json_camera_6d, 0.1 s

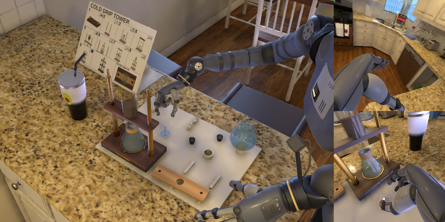R -5 7 1465, -8 100 -3, -99 -8 8, 25, tips 15 19 125, 16 75 125, 6 43 74, -10 40 66, -21 38 60. L 106 187 779, -63 8 78, 66 -48 58, 96, tips 15 12 123, 21 -106 124, 4 -106 125, -13 -107 122, -28 -104 102. Base. Camera 1110, 0 -73 -69
{"right": {"position": [-0.005, 0.007, 1.465], "rotation": [-0.076, -0.033, -0.997, -0.994, -0.079, 0.078], "gripper": 0.025, "thumb": [0.015, 0.019, 0.125], "index": [0.016, 0.075, 0.125], "middle": [0.006, 0.043, 0.074], "ring": [-0.010, 0.040, 0.066], "little": [-0.021, 0.038, 0.060]}, "left": {"position": [0.106, 0.187, 0.779], "rotation": [-0.415, -0.875, -0.248, 0.660, -0.477, 0.580], "gripper": 0.096, "thumb": [0.015, 0.012, 0.123], "index": [0.021, -0.106, 0.124], "middle": [0.004, -0.106, 0.125], "ring": [-0.013, -0.107, 0.122], "little": [-0.028, -0.104, 0.102]}, "base": [0.000, 0.000, 0.000]}

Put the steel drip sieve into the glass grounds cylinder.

{"right": {"position": [-0.004, 0.019, 1.469], "rotation": [-0.077, -0.031, -0.997, -0.994, -0.079, 0.079], "gripper": 0.025, "thumb": [0.015, 0.019, 0.125], "index": [0.016, 0.075, 0.126], "middle": [0.006, 0.043, 0.075], "ring": [-0.010, 0.041, 0.066], "little": [-0.021, 0.039, 0.060]}, "left": {"position": [0.106, 0.187, 0.779], "rotation": [-0.415, -0.875, -0.248, 0.660, -0.477, 0.580], "gripper": 0.096, "thumb": [0.015, 0.012, 0.123], "index": [0.021, -0.106, 0.124], "middle": [0.004, -0.106, 0.125], "ring": [-0.013, -0.107, 0.122], "little": [-0.028, -0.104, 0.102]}, "base": [0.000, 0.000, 0.000]}
